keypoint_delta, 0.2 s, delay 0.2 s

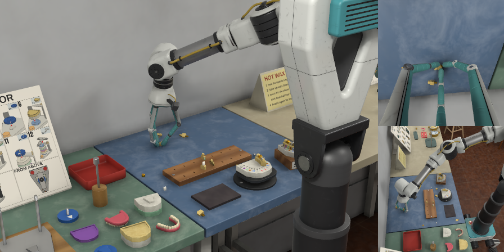R -103 856 1740, -9 99 8, -100 -8 -2, 10, tips 0 -11 199, 9 6 199, -11 7 200. Base. Camera 869, 0 42 91, 100 1 0

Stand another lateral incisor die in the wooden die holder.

R506500502485500486514500511t500502500i499499500m503496498 B500500500
